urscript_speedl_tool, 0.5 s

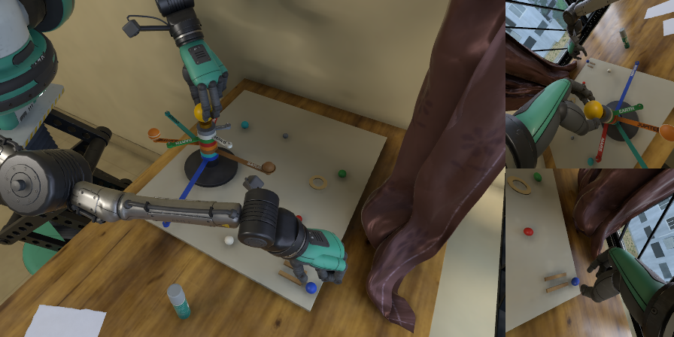R 114 567 262, 4 99 -16, 96 0 27, 17, tips 14 25 124, 15 69 126, 7 44 74, -10 40 66, -21 39 60. L -108 443 584, 0 100 0, -56 0 83, 34, tips 15 -21 124, 24 -70 125, 6 -70 124, -10 -43 56, -22 -42 51. Base. Camera 641, 0 74 68, 100 0 0

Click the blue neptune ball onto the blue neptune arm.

speedl(in_tool([0.009, -0.001, 0.080, 0.00, 0.00, 0.00]), a=5) # right
rq_move(212) # right
set_thumb([0.001, 0.002, 0.000]) # right
set_index([0.000, -0.004, 0.000]) # right
set_middle([0.000, 0.000, 0.000]) # right
set_ring([0.000, 0.000, 0.000]) # right
set_little([0.000, 0.000, 0.000]) # right
speedl(in_tool([0.000, 0.000, 0.000, 0.00, 0.00, 0.00]), a=5) # left
rq_move(205) # left
set_thumb([0.000, 0.000, 0.000]) # left
set_index([0.000, 0.000, 0.000]) # left
set_middle([0.000, 0.000, 0.000]) # left
set_ring([0.000, 0.000, 0.000]) # left
set_little([0.000, 0.000, 0.000]) # left
set_base([0.000, 0.000, 0.000])
